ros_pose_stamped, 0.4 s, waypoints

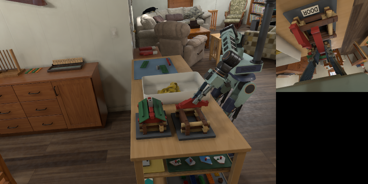R 540 587 199, 60 0 -80, 0 100 0, 22. Base. Camera 848 1451 764, 2 -87 -49, -100 3 -9
pose: {position: {x: 0.5401, y: 0.5870, z: 0.1994}, orientation: {x: -0.001, y: 0.949, z: 0.000, w: 0.315}}
gripper: {position: 0.0221}
base: {forward: 0.0000, left: 0.0000, turn_left: 0.000}

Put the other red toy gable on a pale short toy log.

pose: {position: {x: 0.5400, y: 0.5859, z: 0.2006}, orientation: {x: 0.000, y: 0.948, z: 0.003, w: 0.319}}
gripper: {position: 0.0003}
base: {forward: 0.0003, left: 0.0507, turn_left: 0.000}
